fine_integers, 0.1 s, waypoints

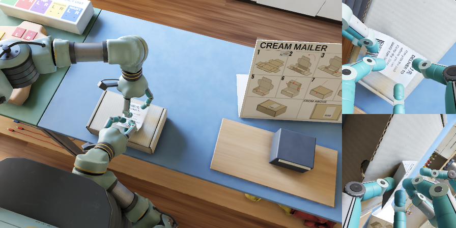R 431 -50 105, 80 -2 -60, 60 -2 80, 13, tips 0 -15 145, 12 8 145, -12 8 146. L 495 -53 114, -25 0 -97, 51 85 -13, 46, tips 0 31 146, 27 -16 146, -27 -16 146. Base. Camera 166 -278 921, 39 11 -92, 29 -96 1
43091,-4960,10530,16868,16408,8205,1308,0,-1532,14489,1160,788,14529,-1155,838,14611,49511,-5275,11361,-7926,-27894,963,4587,0,3096,14638,2678,-1577,14614,-2655,-1555,14632,0,0,0

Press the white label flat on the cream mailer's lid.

43288,-4982,10791,16861,16405,8210,2573,0,-2484,14622,1591,990,14599,-1687,1091,14662,49483,-5230,10419,-7922,-27895,963,4550,0,3141,14626,2684,-1590,14608,-2678,-1558,14633,2,-1,-6
